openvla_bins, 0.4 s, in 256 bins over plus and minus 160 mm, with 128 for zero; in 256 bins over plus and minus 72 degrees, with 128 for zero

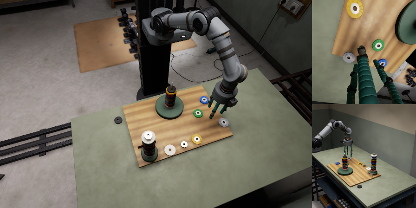R 316 39 951, 0 55 84, -100 -6 3, 67. Base. Camera 914, 0 -56 -83

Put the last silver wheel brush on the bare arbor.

176 155 140 128 126 125 133 128 128 128
